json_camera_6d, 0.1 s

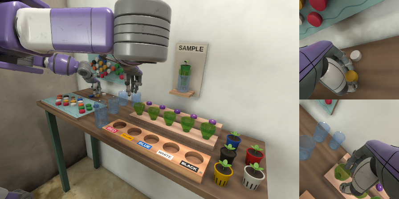R -82 -37 697, -3 93 36, 32 -33 89, 32, tips 15 23 124, 23 71 126, 6 70 125, -10 40 66. L -365 -35 1059, -4 93 36, -7 36 -93, 24, tips 15 -28 124, 23 -66 125, 6 -68 125, -10 -40 63. Base. Camera 1189, 4 -93 -36
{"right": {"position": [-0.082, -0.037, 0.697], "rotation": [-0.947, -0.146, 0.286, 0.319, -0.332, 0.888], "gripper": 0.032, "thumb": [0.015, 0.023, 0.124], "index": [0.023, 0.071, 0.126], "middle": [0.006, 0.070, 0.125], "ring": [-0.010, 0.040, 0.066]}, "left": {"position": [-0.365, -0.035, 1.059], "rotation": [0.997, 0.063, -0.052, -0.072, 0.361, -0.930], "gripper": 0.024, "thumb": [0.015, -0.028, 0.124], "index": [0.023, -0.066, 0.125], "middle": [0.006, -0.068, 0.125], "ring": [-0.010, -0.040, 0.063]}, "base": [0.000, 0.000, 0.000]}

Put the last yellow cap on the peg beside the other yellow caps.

{"right": {"position": [-0.082, -0.036, 0.697], "rotation": [-0.947, -0.145, 0.286, 0.319, -0.332, 0.888], "gripper": 0.032, "thumb": [0.016, 0.023, 0.125], "index": [0.023, 0.071, 0.126], "middle": [0.006, 0.070, 0.125], "ring": [-0.010, 0.040, 0.066]}, "left": {"position": [-0.392, -0.043, 1.031], "rotation": [0.997, 0.064, -0.053, -0.073, 0.359, -0.931], "gripper": 0.009, "thumb": [0.016, -0.036, 0.122], "index": [0.023, -0.061, 0.123], "middle": [0.006, -0.063, 0.123], "ring": [-0.010, -0.040, 0.060]}, "base": [0.000, 0.000, 0.000]}
